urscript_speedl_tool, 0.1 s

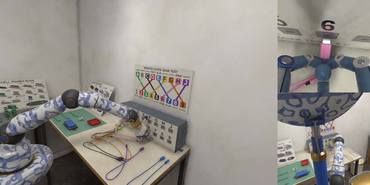R 70 533 888, 37 80 47, 44 30 -85, 10, tips 0 -9 132, 6 7 132, 18 -11 95. Base. Camera 561, 1 24 97, 100 -6 0

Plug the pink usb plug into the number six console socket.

speedl(in_tool([0.015, -0.007, -0.004, 0.00, 0.00, 0.00]), a=5)
rq_move(255)
set_thumb([0.000, 0.000, 0.000])
set_index([0.000, 0.000, 0.000])
set_middle([0.000, 0.000, 0.000])
set_base([0.000, 0.000, 0.00])
